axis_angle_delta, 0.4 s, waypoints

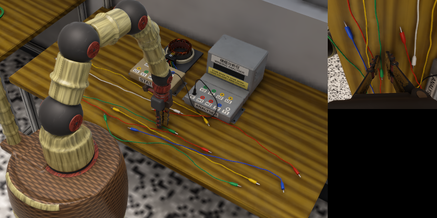R 544 -18 20, -1 0 -100, 100 -1 -1, 20. Base. Camera -552 -735 1511, 57 37 -73, 55 -84 1

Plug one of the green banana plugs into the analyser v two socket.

position: -0.6 -4.3 -0.2; rotation: 0.54 0.83 -0.12 0.2
base: 0.0 0.0 0.0
